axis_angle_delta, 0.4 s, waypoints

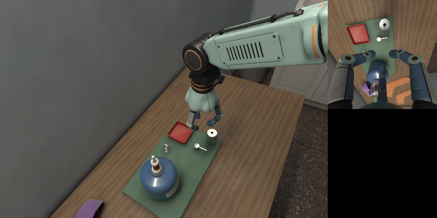R 448 -250 193, 1 0 -100, -54 84 -1, 36, tips 0 -26 146, 22 13 146, -22 13 146. Camera 397 159 706, 26 -63 -73, -96 -26 -12

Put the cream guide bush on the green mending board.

position: 9.1 12.8 3.9; rotation: 0.97 0.25 0.07 0.3; gripper: 3.9; thumb: 0.0 -0.2 0.1; index: 0.2 0.1 0.1; middle: -0.1 0.1 0.1
